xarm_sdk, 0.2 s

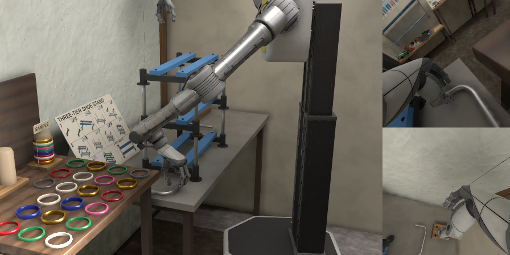R 572 -458 569, -17 13 -98, 78 -58 -22, 59, tips 12 13 134, 26 88 136, 7 88 135, -11 43 71. L 464 329 35, -1 0 -100, 95 -31 -1, 29, tips 15 -28 134, 25 -73 135, 7 -73 135, -11 -44 71. Base. Camera 293 2029 809, 6 -95 -31, -100 -6 0
right.set_servo_cartesian([572.3, -458.4, 569.4, -167.4, 0.0, 53.2])
right.set_gripper_position(481)
right.move_thumb(12.5, 13.2, 133.8)
right.move_index(26.1, 88.0, 135.5)
right.move_middle(7.3, 88.3, 134.9)
right.move_ring(-10.6, 43.2, 71.0)
left.set_servo_cartesian([463.5, 328.5, 34.8, -179.7, 0.2, 71.9])
left.set_gripper_position(237)
left.move_thumb(14.9, -28.2, 134.2)
left.move_index(25.5, -73.2, 135.1)
left.move_middle(6.6, -73.4, 135.5)
left.move_ring(-10.8, -43.6, 71.2)
base.move(0.0, 0.0, 0.0)

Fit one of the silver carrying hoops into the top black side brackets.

right.set_servo_cartesian([572.2, -458.4, 569.4, -167.4, 0.0, 53.3])
right.set_gripper_position(484)
right.move_thumb(12.7, 12.6, 133.9)
right.move_index(26.1, 88.2, 135.6)
right.move_middle(7.3, 88.4, 134.9)
right.move_ring(-10.6, 43.6, 70.5)
left.set_servo_cartesian([463.5, 328.7, 17.0, -179.8, 0.1, 71.8])
left.set_gripper_position(235)
left.move_thumb(14.8, -28.6, 134.4)
left.move_index(25.6, -73.2, 135.6)
left.move_middle(6.9, -73.7, 135.2)
left.move_ring(-10.8, -43.5, 71.5)
